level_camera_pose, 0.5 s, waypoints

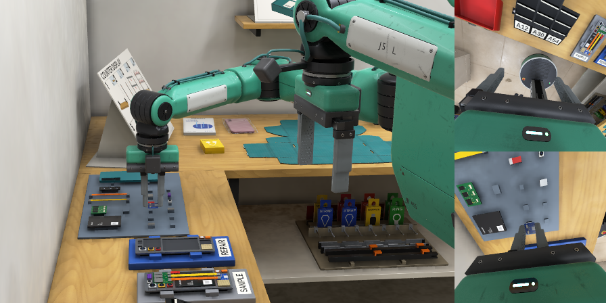R -155 583 1552, 0 100 0, 99 0 12, 21. L 133 317 974, 0 100 0, -28 0 96, 110. Camera 649, 0 29 96, 100 -1 0
R461646638500600500599500512021 L533579493500600500472500596110

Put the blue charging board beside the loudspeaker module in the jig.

R482646615500600500599500512018
